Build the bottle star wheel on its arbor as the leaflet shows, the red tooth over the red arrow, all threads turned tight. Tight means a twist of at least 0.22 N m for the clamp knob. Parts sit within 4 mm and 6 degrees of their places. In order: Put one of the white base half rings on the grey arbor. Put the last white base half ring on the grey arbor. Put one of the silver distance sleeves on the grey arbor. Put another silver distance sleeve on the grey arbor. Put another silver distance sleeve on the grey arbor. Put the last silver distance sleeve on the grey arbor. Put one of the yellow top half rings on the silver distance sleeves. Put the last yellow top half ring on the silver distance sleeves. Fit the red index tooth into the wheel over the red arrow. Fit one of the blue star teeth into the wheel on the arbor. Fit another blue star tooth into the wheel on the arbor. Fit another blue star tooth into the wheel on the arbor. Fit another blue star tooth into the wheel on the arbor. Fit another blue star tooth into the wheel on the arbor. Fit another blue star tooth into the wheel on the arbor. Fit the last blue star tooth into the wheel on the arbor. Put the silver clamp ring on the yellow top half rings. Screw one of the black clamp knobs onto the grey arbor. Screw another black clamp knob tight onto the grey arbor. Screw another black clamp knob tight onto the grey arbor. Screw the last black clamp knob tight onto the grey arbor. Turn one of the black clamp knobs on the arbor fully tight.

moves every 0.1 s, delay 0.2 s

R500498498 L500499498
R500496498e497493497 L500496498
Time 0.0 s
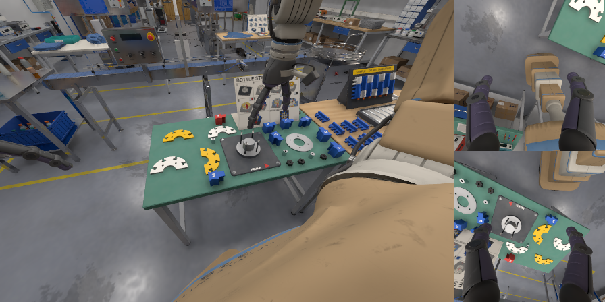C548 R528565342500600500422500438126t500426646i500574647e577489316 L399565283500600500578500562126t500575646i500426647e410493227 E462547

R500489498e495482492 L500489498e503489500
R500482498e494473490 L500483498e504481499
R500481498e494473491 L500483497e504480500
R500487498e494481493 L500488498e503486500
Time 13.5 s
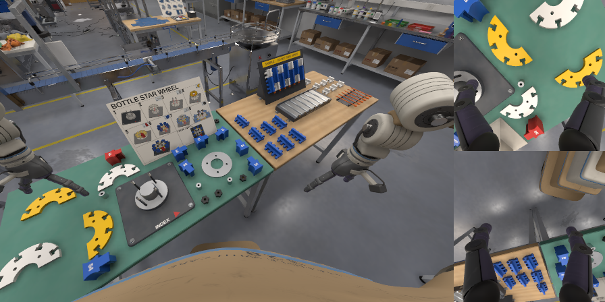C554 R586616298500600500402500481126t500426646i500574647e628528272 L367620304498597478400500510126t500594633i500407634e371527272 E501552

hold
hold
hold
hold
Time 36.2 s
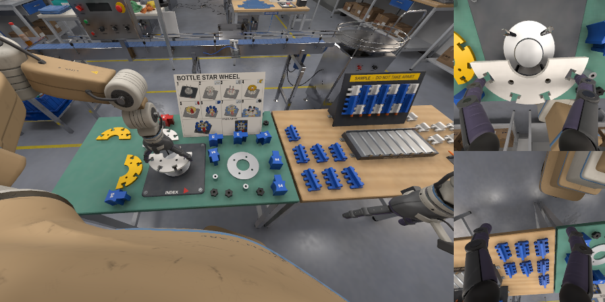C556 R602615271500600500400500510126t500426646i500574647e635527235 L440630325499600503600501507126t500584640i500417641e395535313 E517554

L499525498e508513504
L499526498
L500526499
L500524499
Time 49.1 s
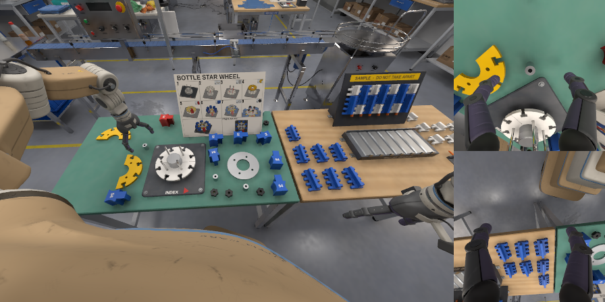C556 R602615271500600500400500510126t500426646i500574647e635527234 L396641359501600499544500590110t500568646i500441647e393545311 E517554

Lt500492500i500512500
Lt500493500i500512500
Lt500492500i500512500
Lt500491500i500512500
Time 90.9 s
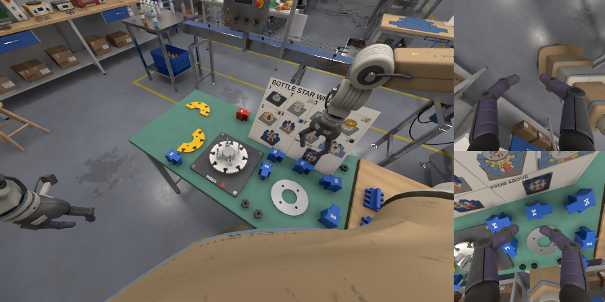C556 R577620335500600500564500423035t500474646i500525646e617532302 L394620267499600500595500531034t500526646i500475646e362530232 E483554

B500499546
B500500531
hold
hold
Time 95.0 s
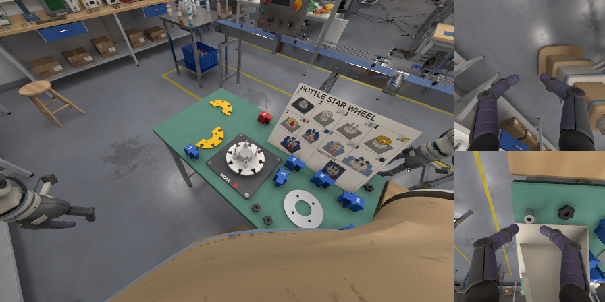C556 R659642327484598514433500426035t500474646i500525646e631545283 L393620267499600500595500531034t500526646i500475646e362531230 E483554

R500508499
R500518499
R499520498
R499516498t500506500i500495500e496514503
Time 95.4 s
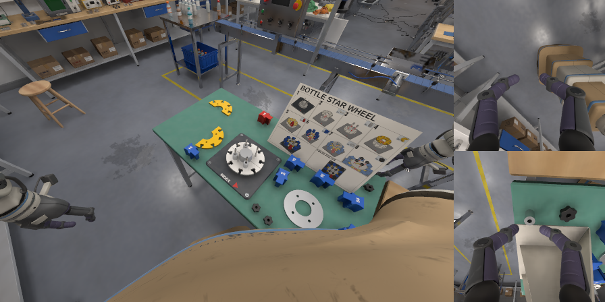C556 R659644327484598514433500426035t500474646i500525646e631545283 L393620267500600500595500531034t500526646i500475646e362531230 E483554

R499510498t500502500i500498500
R500504498t500506498i500492498
Rt500505500i500496500
hold
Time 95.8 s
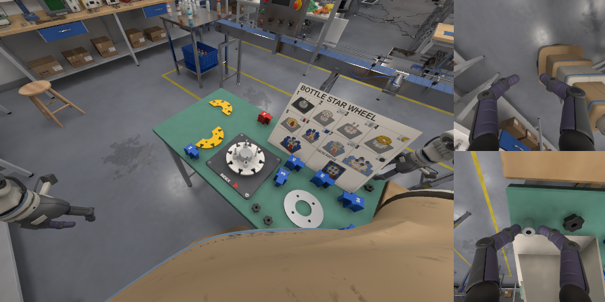C556 R659651326484598514433500426029t500477646i500523646e629550285 L393620267500600500595500531034t500526646i500475646e362531230 E483554

Rt500503501i500498501
Rt500504500i500496500
Ri500496500
Rt500503499i500497499
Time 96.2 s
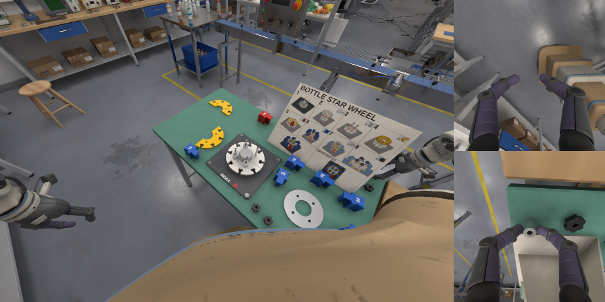C556 R659651327484598514433500426020t500482646i500519646e629550285 L393620267500600500595500531034t500526646i500475646e362531230 E483554

Rt500507497i500490496
Rt500512495i500483493
Rt500513494i500481492
hold
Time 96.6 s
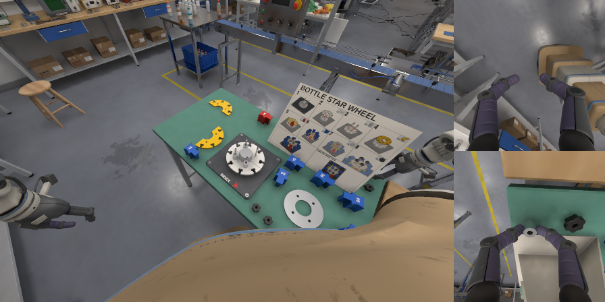C556 R659651327484598514433500426017t500484646i500517646e629550285 L393620267499600500595500531034t500526646i500475646e362530230 E483554

R499497499t500512495
R499489498
R498481496
R494479488500499500500
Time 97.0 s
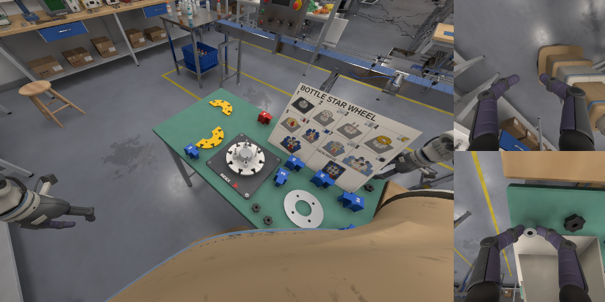C556 R659651326484598514433500426015t500485645i500517646e629550285 L393620267499600500595500531034t500526646i500475646e362530230 E483554

R488481477500496500500
R481483463500493501500
R476482452500491501500
R472481448500490501500
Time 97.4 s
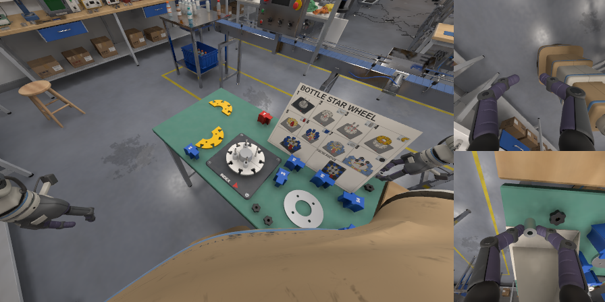C556 R656643320484598514436501423015t500485645i500517646e634543277 L393620267499600500595500531034t500526646i500475646e362531230 E483554

R468481452500490501500
R458482476499490501500
R448483501499489501500
R444486517499489501500
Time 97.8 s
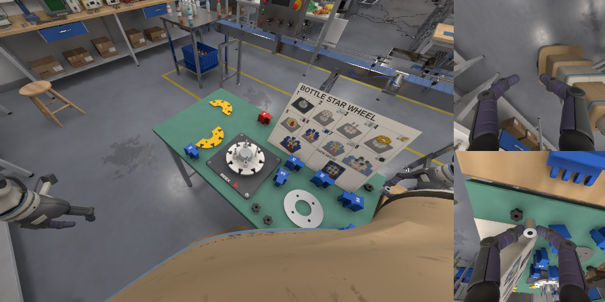C556 R644636300482598512447501415015t500485645i500517646e638536253 L393620268499600500595500531034t500526646i500475646e362531230 E483554

R443489523500490501500
R444491523500491501500
R443490523500490501500
R444490523500490501500
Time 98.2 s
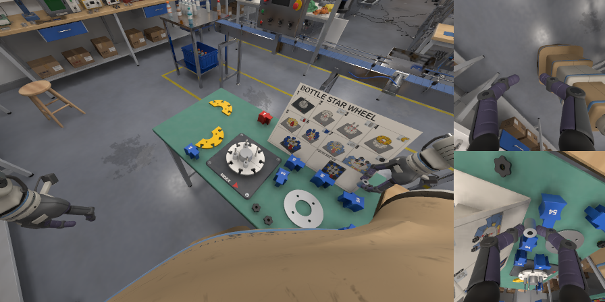C556 R620631307481598509461500408015t500485645i500517646e638534253 L393620268499600500595500531034t500526646i500475646e362530230 E483554

R443490523500490501500
R444490523500491501500
R443489524500491501500
R444490523500490501500
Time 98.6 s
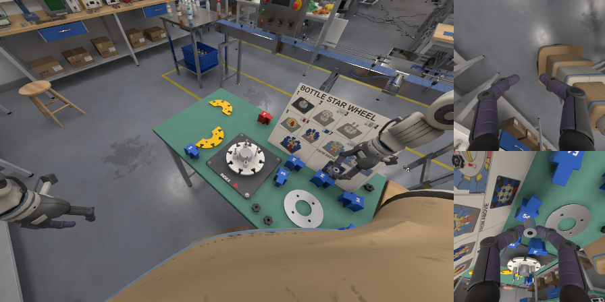C556 R596627317479598506475500403015t500485645i500517646e636537268 L393620267499600500595500531034t500526646i500475646e362530230 E483554

R443490523500490500500
R444490523500490500500e468503554
R443489524500490500500e462501551
R445489523501490500500e458497548
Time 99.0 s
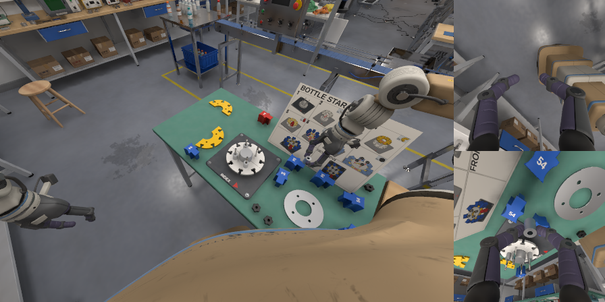C556 R571623327478598502489500401015t500485645i500517646e628542289 L394620267499600500595500531034t500526646i500475646e362530230 E483554

R445491521500490501500e455489544
R446491522500491501500e452488539
R450493521501492500500e452490532
R460496516501493500500e459489523
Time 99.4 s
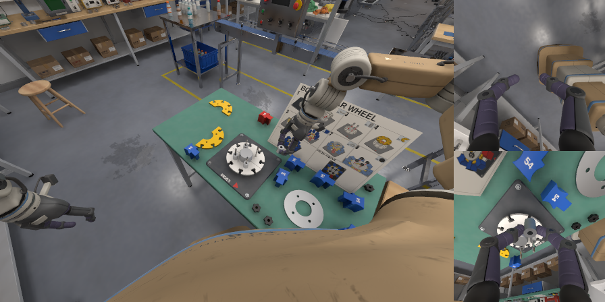C556 R544620338478598498506499400015t500485645i500517646e605539314 L394620267499600500595500531034t500526646i500475646e363531230 E483554

R472497511501495500500
R486498505
hold
hold
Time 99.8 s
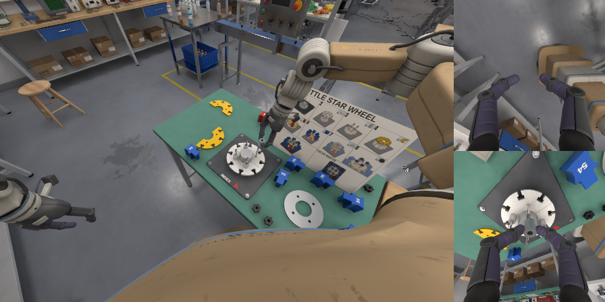C556 R531619343479598497513500401015t500485645i500517646e593537320 L394621267500600500595500531034t500526646i500475646e363531229 E483554

hold
hold
hold
R502499499
hold
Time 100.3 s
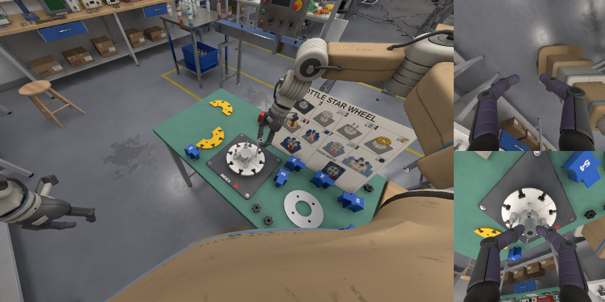C556 R531619344479598497513500401015t500485645i500517646e591537320 L394621267500600500595500531034t500526646i500475646e363531230 E483554

R502499499
hold
hold
hold
hold
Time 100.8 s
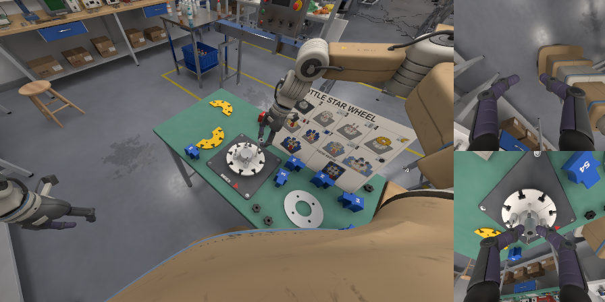C556 R532619344479598497513500401015t500485645i500517646e592537320 L394621267500600500595500531034t500526646i500475646e363531230 E483554

B501501501
hold
B501500500
hold
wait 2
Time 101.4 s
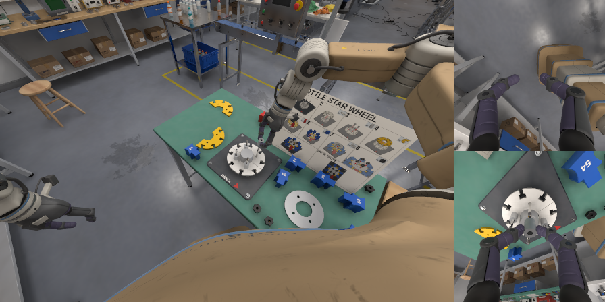C556 R532619344479598497513500401015t500485645i500517646e592537320 L394621267500600500595500531034t500526646i500475646e363531230 E483554

hold
R500504499
R500509499
R501507498
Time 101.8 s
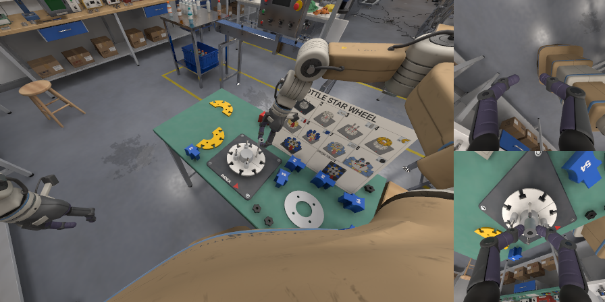C556 R532619344478598497513500401015t500485645i500517646e592537320 L394621267500600500595500531034t500526646i500475646e363531230 E483554

hold
R501499499
hold
R500499499
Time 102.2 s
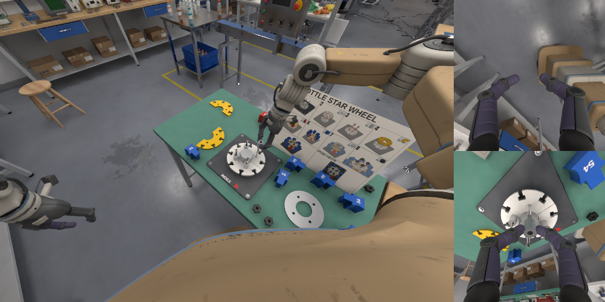C556 R532622344479598497513500401015t500485645i500517646e592538320 L394621267500600500595500531034t500526646i500475646e363531230 E483554

R500502499499499500500
R499505500
R499505500499500499500
R500506499
R501510499
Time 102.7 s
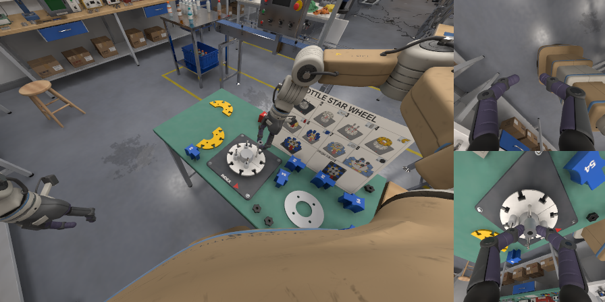C556 R531624344479598496514499401015t500485645i500517646e591539321 L394621267500600500595500531034t500526646i500475646e363531230 E483554

R501515499
R501521499
R501523499
R501524498
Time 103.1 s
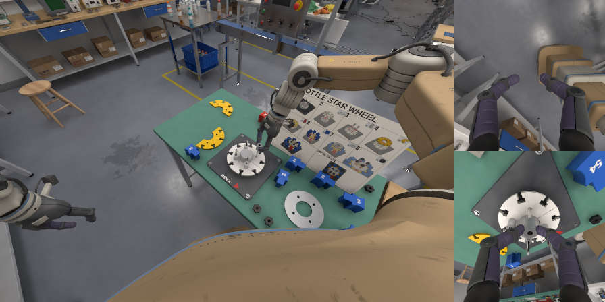C556 R531629344480598495514498401015t500485645i500517646e589542321 L394621267500600500595500531034t500526646i500475646e363531230 E483554

R500522499t500511496i500481492
R500516499
R501510499
hold
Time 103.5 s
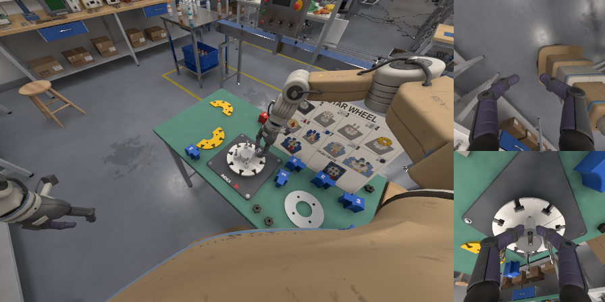C556 R531639344480598495514498401015t500485645i500517646e587548321 L394621267500600500595500531034t500526646i500475646e363531229 E483554

R501500499
hold
hold
Rt500506498i500490497
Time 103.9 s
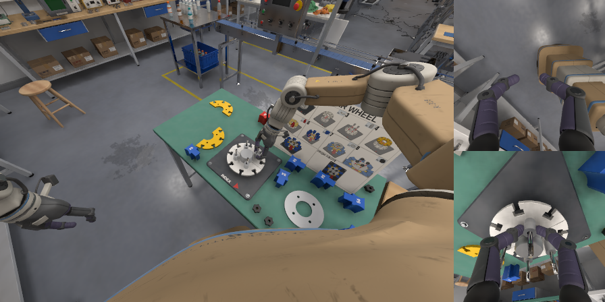C556 R531642344479598495514498401015t500484646i500516646e587549321 L394621267500600500595500531034t500526646i500475646e363531230 E483554

Rt500499500i500499500
Rt500498500i500502500
Rt500496500i500504500
Rt500492500i500507500
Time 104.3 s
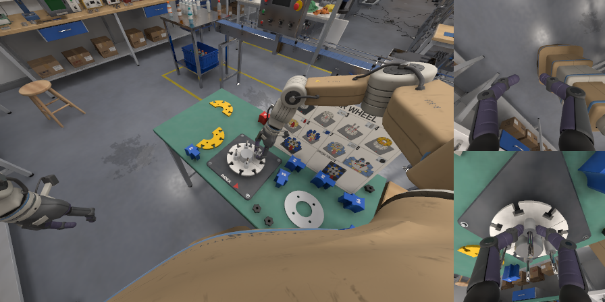C556 R531642344480598495514498401018t500483646i500518646e587549321 L394621267500600500595500531034t500526646i500475646e363531230 E483554

Rt500492500i500508500
Rt500495500i500504500
hold
R500494499 L501499500500494500500t500513500i500487500
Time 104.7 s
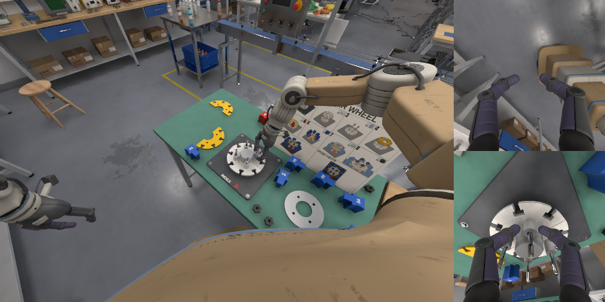C556 R531642344480598495514498401033t500475646i500524646e587549321 L394621267500600500595500531034t500526646i500475646e363531230 E483554

R500486499 L501499503500483500500t500525500i500475500
R501479499 L500498506500471500500t500534500i500465500
R501477499 L500498508500461500500t500537500i500462500e504493509
R500476499 L500499508500455500500t500535494i500461492e505492510
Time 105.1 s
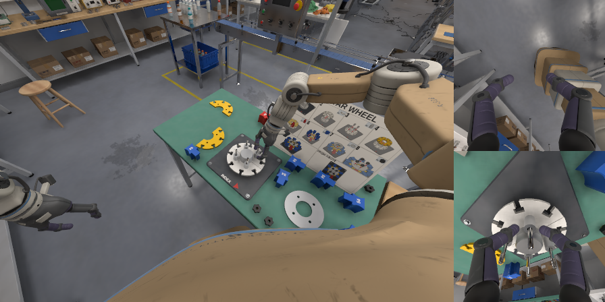C556 R531639344479598496514498401034t500475646i500525646e588548321 L394621268500600500589500546067t500543646i500459647e363531230 E483554

R501478499 L500498509500454500500t500531487i500466486e504497509
R501477499 L500498509500452500500t500521488i500478488e503500509
R501477498 L500498509500453500500t500511493
R506480493500498499500 L500499509501453500500
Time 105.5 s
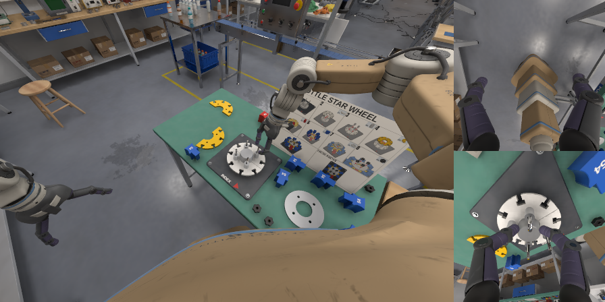C556 R531628344479598496514499401034t500475646i500525646e590542321 L393621273500600499533500594126t500589636i500412637e365529234 E483554

R516486486501495497500 L500499509501454501500
R527491478501491494500e515489494 L500498508500460501500t500500499
R538494470502487492500e521484490 L501498506500468500500e503500507
R543496465502486491500e523483487 L501498503500480500500e501497504
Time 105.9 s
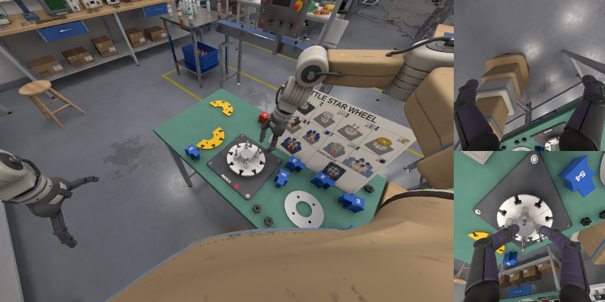C556 R536622340482598496519500402034t500475646i500525646e593539320 L393621277500600500474500597126t500593634i500408635e365530236 E483554

R544496464503485491500e524485485 L501498501500491500500
R538498468503487492500e519492487
R528498476502490494500e515495490 L500499499
R518499485501494496500e508495494
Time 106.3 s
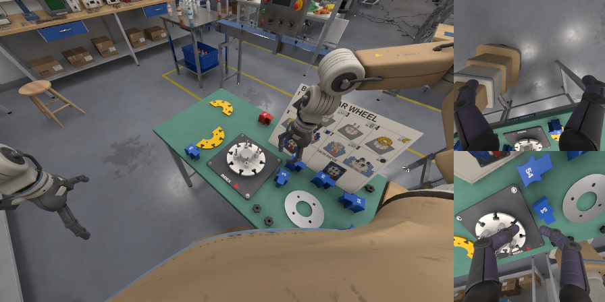C556 R554620326495600499538501408034t500475646i500525646e604531314 L393620278500600499450500587126t500593633i500407635e366529238 E483554

hold
R502498498
hold
hold
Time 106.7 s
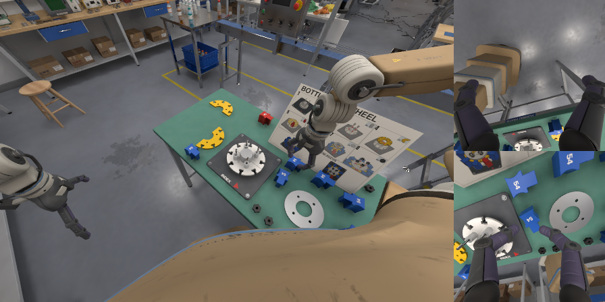C556 R561620322500600501545501411034t500475646i500525646e608530310 L393620278500600499451500587126t500593633i500407635e366530238 E483554

hold
hold
L500499498
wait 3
R500499499 B500500498
B501502493
B502504485
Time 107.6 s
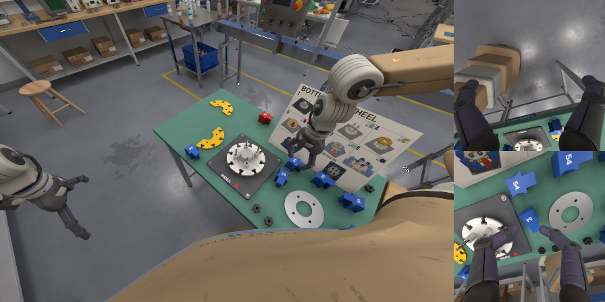C556 R561620322500600500545500411034t500475646i500525646e608530310 L393620278500600499451500587126t500593633i500407635e366530238 E483554

B503506476
B504508468
B505511460
B507513452
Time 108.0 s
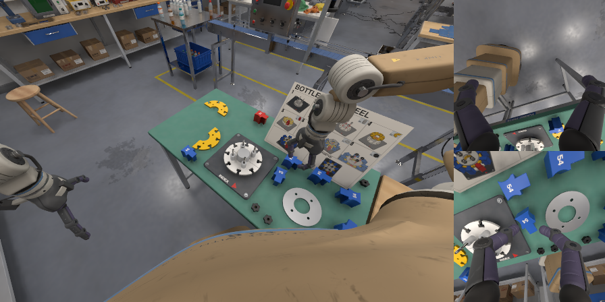C556 R561620322500600500545500411034t500475646i500525646e608530312 L393620278500600499451500587126t500593633i500407635e366530236 E483554

B508514445
B508515439
B509516435
B510518429
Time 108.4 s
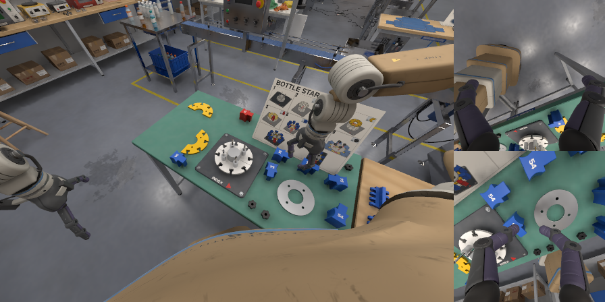C556 R561620322500600500545500411034t500475646i500525646e607530313 L393620278500600499451501587126t500593633i500407635e367530235 E483554

B511520424
B511520421
B511520420
B512521416
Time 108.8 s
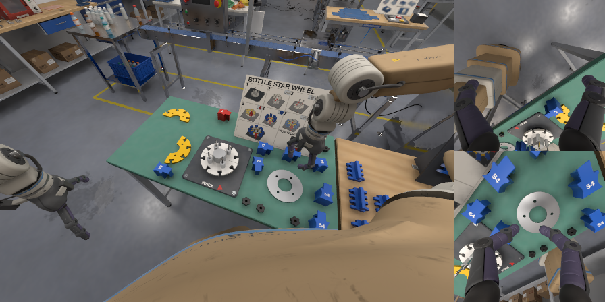C556 R561620322500600501545501411034t500475646i500525646e607530313 L393620278500600499451501587126t500593633i500407635e367530234 E483554

B512521418
B512521416
B512520419
B512520419
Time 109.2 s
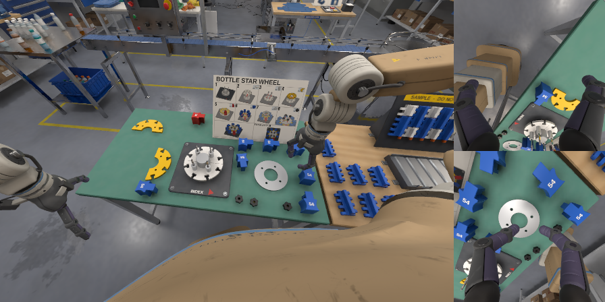C556 R561620322500600501545501411034t500475646i500525646e607530313 L393620278500600499451501587126t500593633i500407635e367530234 E483554

B511520421
B510519427
B510518431
B509516435
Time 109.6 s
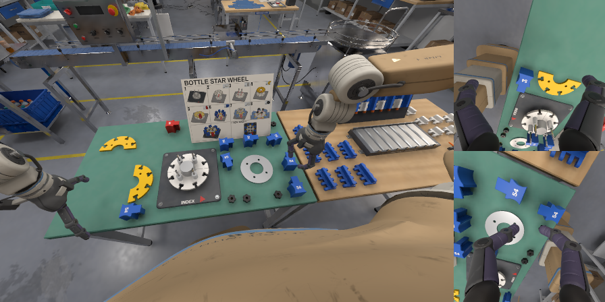C556 R561620322500600500545500411034t500475646i500525646e607530313 L393620278500600499451501587126t500593633i500407635e367530234 E483554

B508515440
B507513448
B506512454
B505510462
